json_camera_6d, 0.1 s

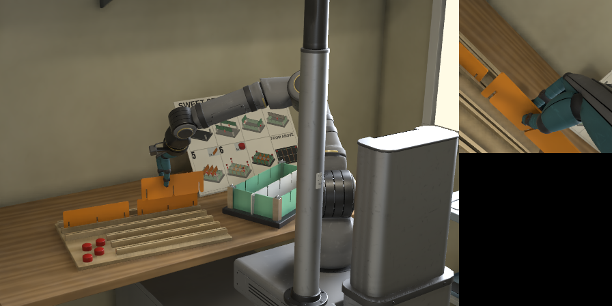R -172 77 1805, 0 95 30, -42 -28 86, 0, tips 13 32 104, 17 43 106, 3 44 106. Base. Camera 1597, 0 -95 -30
{"arm": {"position": [-0.172, 0.077, 1.805], "rotation": [-0.906, 0.126, -0.405, -0.424, -0.276, 0.863], "gripper": 0.000, "thumb": [0.013, 0.032, 0.104], "index": [0.017, 0.043, 0.106], "middle": [0.003, 0.044, 0.106]}, "base": [0.000, 0.000, 0.000]}

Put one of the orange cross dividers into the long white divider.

{"arm": {"position": [-0.171, 0.063, 1.800], "rotation": [-0.906, 0.128, -0.404, -0.424, -0.275, 0.863], "gripper": 0.000, "thumb": [0.014, 0.043, 0.101], "index": [0.017, 0.035, 0.103], "middle": [0.003, 0.040, 0.104]}, "base": [0.000, 0.000, 0.000]}
